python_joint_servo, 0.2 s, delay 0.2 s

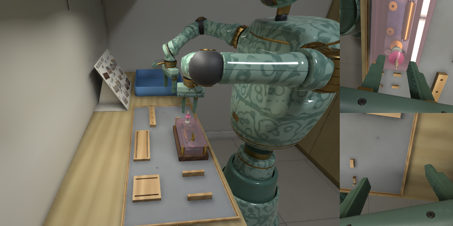R joints 113 68 -123 119 111 -85 54, 399 -334 139, 0 0 -100, 34 -94 0, 88. L joints 99 2 -103 104 116 -91 33, 345 -58 146, 0 0 -100, 99 -11 0, 36. Torso joints 339. Base. Camera 528 703 570, -11 -86 -49, -99 11 3
right.servo_j([1.966, 1.194, -2.144, 2.079, 1.931, -1.477, 0.943])
right.gripper.move(0.088)
left.servo_j([1.720, 0.029, -1.804, 1.813, 2.017, -1.596, 0.581])
left.gripper.move(0.036)
torso.move(0.339)
base.move(0.000, 0.000, 0.000)

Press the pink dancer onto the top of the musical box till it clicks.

left.servo_j([1.834, 0.256, -1.777, 2.045, 2.111, -1.623, 0.576])
